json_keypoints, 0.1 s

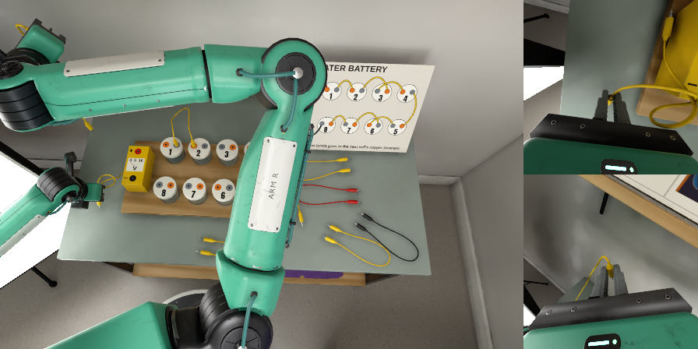R 643 -125 587, 93 -6 -36, 14 -85 50, 11. L 579 21 47, 16 -8 -98, -42 -91 0, 11. Base. Camera 66 -291 1062, 34 -16 -93, -42 -91 1
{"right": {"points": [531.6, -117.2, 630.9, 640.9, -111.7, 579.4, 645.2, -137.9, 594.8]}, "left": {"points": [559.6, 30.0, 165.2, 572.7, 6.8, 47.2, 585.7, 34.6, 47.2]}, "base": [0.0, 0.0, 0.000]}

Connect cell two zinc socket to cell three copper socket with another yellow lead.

{"right": {"points": [518.2, -143.2, 630.4, 628.2, -142.4, 581.5, 631.0, -159.5, 591.6]}, "left": {"points": [555.1, 29.8, 155.7, 543.9, 24.2, 36.0, 551.9, 42.5, 36.0]}}
